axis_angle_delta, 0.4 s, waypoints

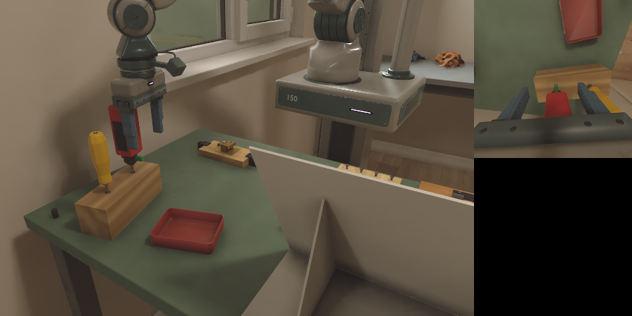R 631 -148 164, 0 -1 -100, 95 30 0, 79. Base. Camera 1023 386 426, -71 -55 -45, -61 79 -1

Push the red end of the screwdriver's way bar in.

position: -4.4 0.6 -2.4; rotation: -0.96 -0.29 0.00 11.8; gripper: 9.0
